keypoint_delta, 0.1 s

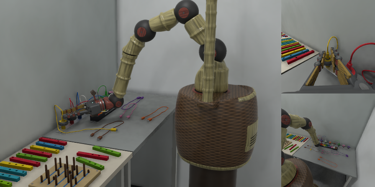R -388 656 1862, -92 17 -34, -35 -3 94, 20. Base. Camera 734, 0 28 96, 100 0 0

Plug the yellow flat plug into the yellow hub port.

R506498500500499499500499499 B500500500
